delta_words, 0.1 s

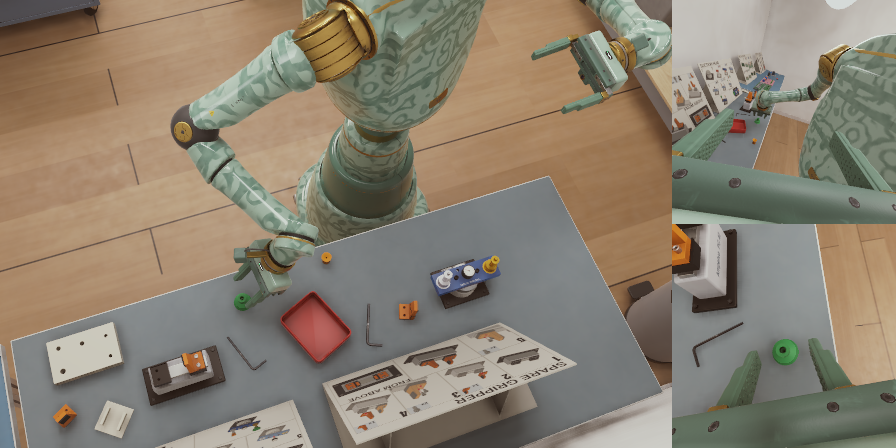R -121 1345 421, -52 82 -25, -43 0 90, 55. L 460 989 726, -92 7 -38, -38 -9 92, 110. Base. Camera 2288, 5 92 39, 100 -5 0

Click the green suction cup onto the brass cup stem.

R left 9 down 7 near 8 tipaway 0 L right 0 B500500500
